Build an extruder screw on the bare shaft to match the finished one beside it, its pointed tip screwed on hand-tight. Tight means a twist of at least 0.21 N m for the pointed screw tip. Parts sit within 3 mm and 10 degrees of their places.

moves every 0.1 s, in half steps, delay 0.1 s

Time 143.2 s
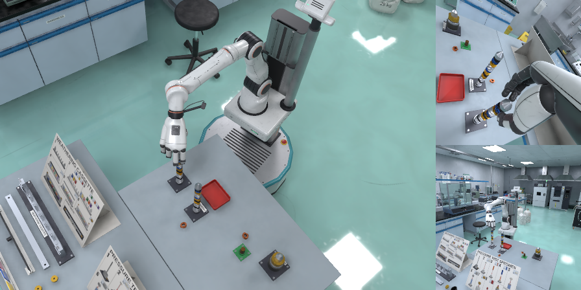C557 R490884483498600500508501400039t521536676i534596678m509597678r486557594l469556584e559817586

R498500500501424498500t500503500i500496500m500496500
R500500502501426498500t500504500i500494500m500495500
R500498502501432496500i500494500m500495500
R500500502501458496500t500504501i500494500m500495500
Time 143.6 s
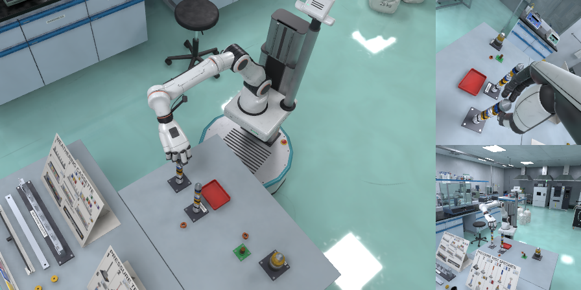C557 R489884483498600499560501420033t521539676i534593678m509594678r486557594l469556584e544827575

R502500501i500494500m500495500
Rt500504500i500494500m500494500
Rt500506500i499499500m500494500
R500500502502500500500t500502499i499501499m500494499
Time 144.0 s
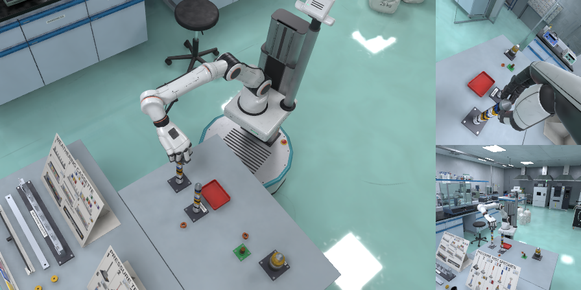C557 R489884483500600499574500433023t521542677i534586679m509587678r486557594l469556584e538833570

Rt501505499i499495499m500498499
Rt501512497i499491498m500496498r500501497l501500498
R500498502500502500500t502515496i499490498m500495497r500500496l501501496
R500498502500516500500r500500496
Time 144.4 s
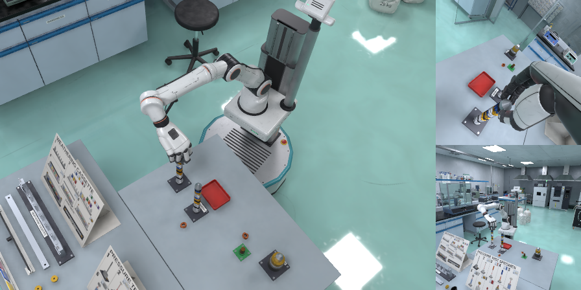C557 R489884483500600500574500433021t521543677i534586679m509585678r486557593l469556584e538834569

R501498504500536500500t501515496m500494497r500500496l501501496
R501498504500554500500i498491497r500500496l501501497
R501498504498570500500t503517495i498490497m500492497r500500496l500501497
R501498504497574503500t504519495m499491497r500501496l500501497
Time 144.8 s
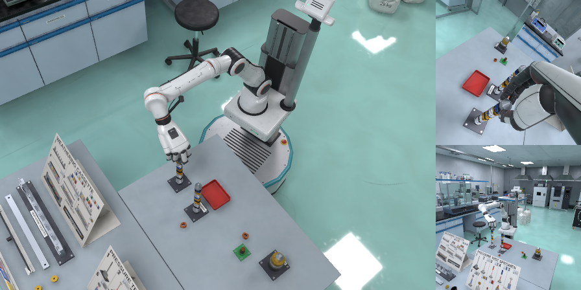C557 R489884483501600501550501413020t519544677i534585679m509586678r486557587l470558578e547824578

R503498503497574503500i498489497r500501496l500501497
R503498503499570502500r499501496l500501497
R503498503499566502500r499501497l500501497
R503498503499562504500
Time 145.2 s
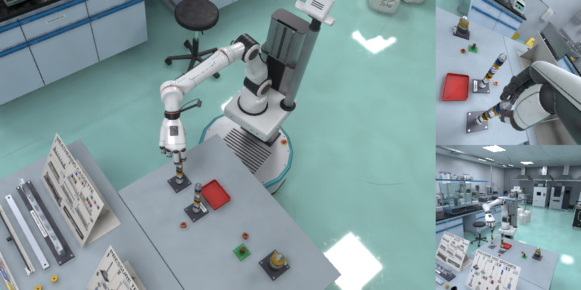C557 R489884483502600501497501400020t520544677i534585679m508585678r486558582l469559574e561816588

R503498503499558504500r500502498
R502498501499554502500
R503500503500552502500
R503500503500550502500
